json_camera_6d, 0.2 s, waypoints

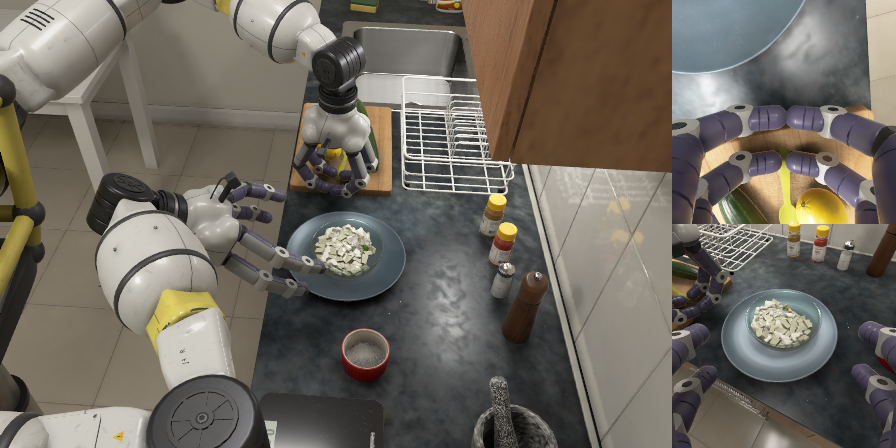R -96 31 1182, 75 18 64, 40 65 -64, 182, tips 29 -104 235, 29 104 235, -29 104 235, -29 -103 235. L -4 -93 1461, -3 70 71, -95 -25 21, 0, tips 29 13 210, 29 -9 210, -29 -14 211, -29 15 211. Camera 987, 2 -71 -71
{"right": {"position": [-0.096, 0.031, 1.182], "rotation": [0.531, -0.736, -0.420, 0.397, 0.654, -0.644], "gripper": 0.182, "thumb": [0.029, -0.104, 0.235], "index": [0.029, 0.104, 0.235], "middle": [-0.029, 0.104, 0.235], "ring": [-0.029, -0.103, 0.235]}, "left": {"position": [-0.004, -0.093, 1.461], "rotation": [-0.324, 0.668, -0.669, -0.945, -0.252, 0.206], "gripper": 0.000, "thumb": [0.029, 0.013, 0.210], "index": [0.029, -0.009, 0.210], "middle": [-0.029, -0.014, 0.211], "ring": [-0.029, 0.015, 0.211]}}

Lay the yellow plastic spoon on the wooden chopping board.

{"right": {"position": [-0.097, 0.031, 1.182], "rotation": [0.531, -0.736, -0.420, 0.397, 0.654, -0.644], "gripper": 0.181, "thumb": [0.029, -0.104, 0.235], "index": [0.029, 0.103, 0.235], "middle": [-0.029, 0.104, 0.234], "ring": [-0.029, -0.104, 0.235]}, "left": {"position": [-0.004, -0.093, 1.460], "rotation": [-0.324, 0.655, -0.682, -0.945, -0.254, 0.205], "gripper": 0.000, "thumb": [0.029, 0.017, 0.210], "index": [0.029, -0.013, 0.209], "middle": [-0.029, -0.016, 0.210], "ring": [-0.029, 0.016, 0.210]}}
